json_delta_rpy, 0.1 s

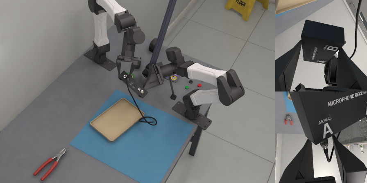R 246 16 217, 62 36 -70, -58 81 -10, 42. L 181 94 143, 81 -54 -22, 51 46 73, 74. Camera 1170 733 1395, -56 -38 -74, -62 79 6

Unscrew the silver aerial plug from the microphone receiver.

{"right": {"position": {"x": -0.6, "y": 1.8, "z": -0.1}, "rotation": {"roll": -3.7, "pitch": -3.7, "yaw": -4.8}}, "left": {"grip": 0.93}}
